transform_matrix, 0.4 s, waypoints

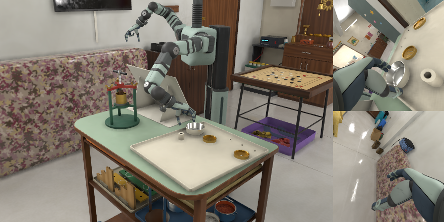R 422 -330 356, 2 1 -100, 98 -18 1, 74, tips 13 -4 105, 20 83 105, 5 83 105, -8 34 55. L 289 567 71, -26 3 -97, 95 -15 -26, 57, tips 13 -4 104, 20 -74 105, 5 -74 105, -8 -34 56. Base. Camera 709 1835 635, -23 -91 -36, -97 24 0
right matrix: 0.176 0.984 0.016 0.422 0.984 -0.176 0.005 -0.330 0.008 0.015 -1.000 0.356; gripper: 0.074; thumb: 0.013 -0.004 0.105; index: 0.020 0.083 0.105; middle: 0.005 0.083 0.105; ring: -0.008 0.034 0.055
left matrix: 0.149 0.954 -0.260 0.289 0.989 -0.148 0.027 0.567 -0.013 -0.261 -0.965 0.071; gripper: 0.057; thumb: 0.013 -0.004 0.104; index: 0.020 -0.074 0.105; middle: 0.005 -0.074 0.105; ring: -0.008 -0.034 0.056
base: 0.000 0.000 0.000

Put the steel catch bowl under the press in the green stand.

left matrix: 0.153 0.954 -0.259 0.290 0.988 -0.152 0.026 0.567 -0.014 -0.260 -0.966 0.069; thumb: 0.013 -0.005 0.104; ring: -0.008 -0.034 0.055
